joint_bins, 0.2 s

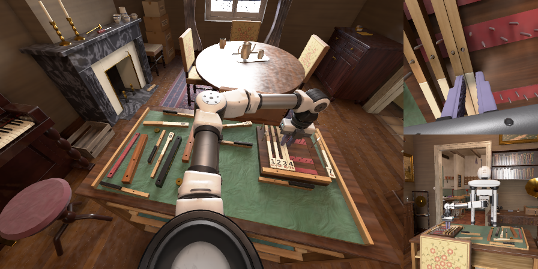R joints -1 96 94 87 83 87 -74, 659 -386 69, 0 0 -100, -20 -98 0, 16. Torso joints 630. Base. Head -1 47. Camera 249 -1 581, 68 -1 -74, -2 -100 0

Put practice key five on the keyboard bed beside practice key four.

128 130 126 128 126 130 129 61 128 128 128 128 128 128
